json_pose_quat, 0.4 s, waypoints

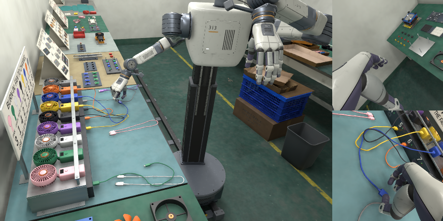R -18 -505 20, -3 -5 -100, 81 -58 1, 13, tips 18 27 106, 18 66 108, 6 43 74, -10 40 66, -21 39 60. L 607 -15 498, 0 0 -100, -100 0 0, 96, tips 15 12 123, 21 -106 124, 4 -106 125, -13 -107 122, -28 -104 102. Base. Camera 1285 -321 791, -84 6 -54, 4 100 5
{"right": {"position": [-0.018, -0.505, 0.020], "rotation": [0.018, 0.890, 0.455, -0.023], "gripper": 0.013, "thumb": [0.018, 0.027, 0.106], "index": [0.018, 0.066, 0.108], "middle": [0.006, 0.043, 0.074], "ring": [-0.010, 0.040, 0.066], "little": [-0.021, 0.039, 0.060]}, "left": {"position": [0.607, -0.015, 0.498], "rotation": [0.000, 0.707, -0.707, 0.000], "gripper": 0.096, "thumb": [0.015, 0.012, 0.123], "index": [0.021, -0.106, 0.124], "middle": [0.004, -0.106, 0.125], "ring": [-0.013, -0.107, 0.122], "little": [-0.028, -0.104, 0.102]}, "base": [0.000, 0.000, 0.000]}

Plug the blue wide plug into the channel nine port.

{"right": {"position": [-0.019, -0.504, -0.007], "rotation": [0.009, 0.905, 0.426, -0.017], "ring": [-0.010, 0.040, 0.065], "little": [-0.021, 0.039, 0.059]}, "left": {"position": [0.607, -0.015, 0.497]}, "base": [0.000, 0.000, -0.001]}
